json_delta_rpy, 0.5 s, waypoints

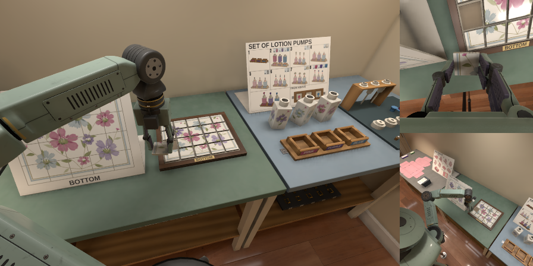R 642 8 109, -1 0 -100, -21 -98 0, 47. Base. Camera 237 -19 512, 72 -17 -68, -23 -97 0

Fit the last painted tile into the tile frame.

{"arm": {"position": {"x": 80.4, "y": -28.5, "z": -53.9}, "rotation": {"roll": -0.2, "pitch": -0.1, "yaw": 11.8}, "grip": 0.36}, "base": {"forward": 0.1, "left": -0.2, "turn_left": 0.0}}
